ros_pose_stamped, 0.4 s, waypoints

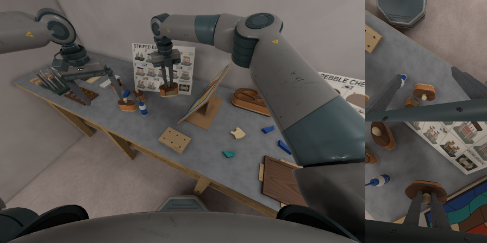R 708 79 178, 1 0 -100, 36 -93 0, 20. L 536 342 218, 0 0 -100, -26 97 0, 125. Base. Head 0 52. Camera 132 3 579, 62 0 -79, 0 -100 0
right_pose: {position: {x: 0.7077, y: 0.0786, z: 0.1777}, orientation: {x: 0.983, y: 0.183, z: 0.003, w: 0.002}}
right_gripper: {position: 0.0200}
left_pose: {position: {x: 0.5358, y: 0.3421, z: 0.2182}, orientation: {x: 0.132, y: -0.991, z: 0.001, w: 0.002}}
left_gripper: {position: 0.1249}
base: {forward: 0.0000, left: 0.0000, turn_left: 0.000}
head: {pan: 0.000, tilt: 0.902}

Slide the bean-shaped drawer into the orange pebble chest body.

right_pose: {position: {x: 0.7077, y: 0.0086, z: 0.3077}, orientation: {x: 0.951, y: 0.308, z: 0.001, w: 0.001}}
right_gripper: {position: 0.0002}
left_pose: {position: {x: 0.5367, y: 0.3421, z: 0.2174}, orientation: {x: 0.133, y: -0.991, z: -0.001, w: 0.000}}
base: {forward: -0.0001, left: -0.0001, turn_left: 0.000}
head: {pan: -0.008, tilt: 0.899}
